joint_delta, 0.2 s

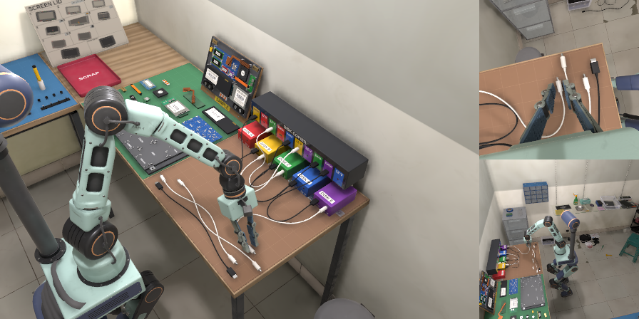R joints -16 17 -34 121 -15 38 81, 416 -193 37, 2 -34 -94, -100 -5 0, 21. Torso joints 235. Base. Camera -32 -771 1082, 42 59 -69, 80 -59 -1

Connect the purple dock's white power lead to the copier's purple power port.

R505515504505506479499500
